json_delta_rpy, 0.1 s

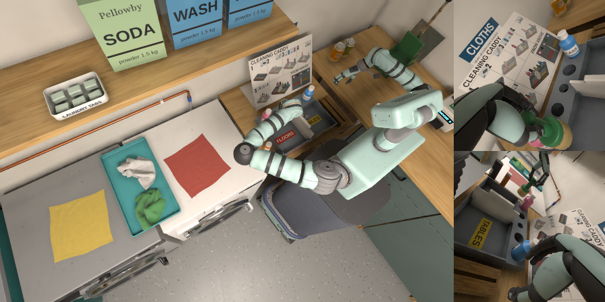R 370 -330 193, 0 0 -100, 50 86 0, 48, tips 12 9 104, 17 69 105, 4 70 106. L 414 58 192, -1 0 -100, -82 57 1, 13, tips 13 -26 104, 18 -50 104, 3 -53 105. Base. Camera 71 708 1234, 29 -26 -92, -58 -81 4

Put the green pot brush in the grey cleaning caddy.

{"right": {"grip": 0.60}, "left": {"position": {"x": 9.8, "y": -19.2, "z": 0.2}, "grip": 0.01}}
